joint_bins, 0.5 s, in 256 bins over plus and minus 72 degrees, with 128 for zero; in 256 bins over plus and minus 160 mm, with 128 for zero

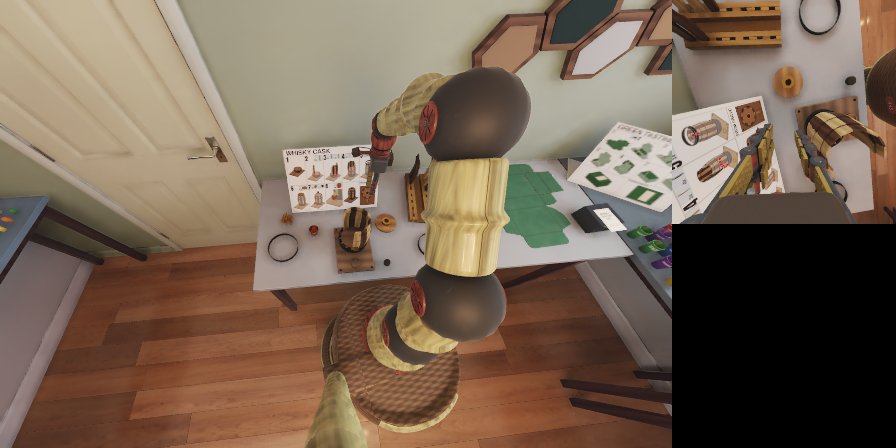R joints 13 7 31 94 1 48 96, 552 -115 248, -1 1 -100, -94 33 1, 34. Torso joints 271. Base. Camera 42 173 945, 48 -13 -87, -26 -97 0

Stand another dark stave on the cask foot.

144 148 121 105 128 137 173 66 128 128 128 128
